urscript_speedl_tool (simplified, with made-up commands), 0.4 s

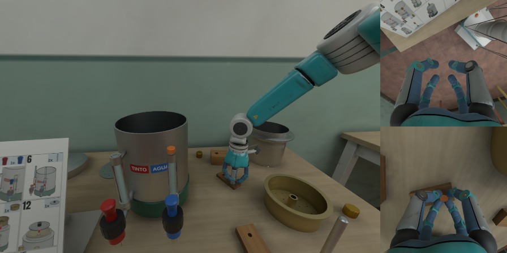R 161 370 424, -1 100 -1, -42 -1 -91, 11, tips 0 -13 123, 14 0 123, 0 11 123, -11 0 122. L -445 64 -34, 1 100 0, 91 -1 42, 30, tips 0 22 123, 22 0 123, 0 -22 123, -22 0 123. Base. Camera 396, 0 35 93, 100 0 0

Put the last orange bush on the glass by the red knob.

right: speedl(in_tool([-0.005, 0.022, -0.104, 0.00, 0.01, 0.01]), a=5)
right: rq_move(255)
right: set_thumb([0.000, 0.000, 0.000])
right: set_index([0.000, 0.000, 0.000])
right: set_middle([0.000, 0.000, 0.000])
right: set_ring([0.000, 0.000, 0.000])
left: speedl(in_tool([0.000, 0.000, 0.000, 0.00, 0.00, 0.00]), a=5)
left: rq_move(194)
left: set_thumb([0.000, 0.000, 0.000])
left: set_index([0.000, 0.000, 0.000])
left: set_middle([0.000, 0.000, 0.000])
left: set_ring([0.000, 0.000, 0.000])
set_base([0.000, 0.000, 0.000])
